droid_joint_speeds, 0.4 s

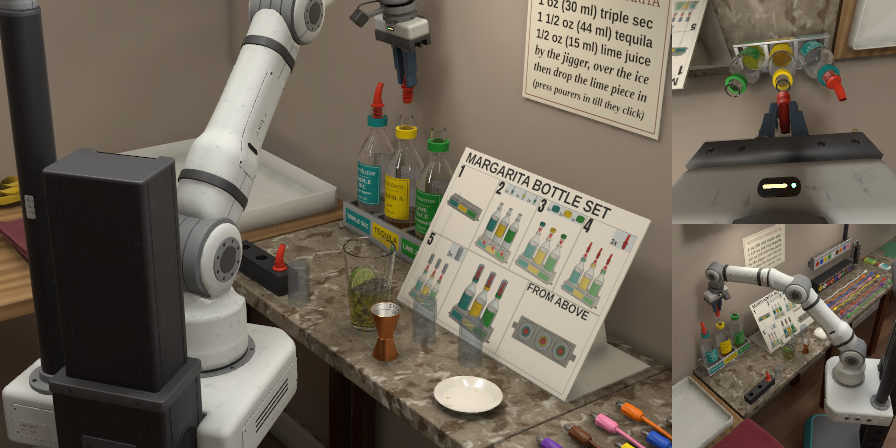R joints 10 37 56 -4 78 27, 722 -134 347, 14 -9 -99, 60 80 1, 15. Torso joints 498. Base. Camera -1195 -640 865, 88 30 -38, 32 -95 0

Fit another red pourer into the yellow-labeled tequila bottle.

[0.01, 0.02, 0.12, 0.01, -0.11, 0.00, 1.00, 0.000, 0.000, 0.000, 0.000]
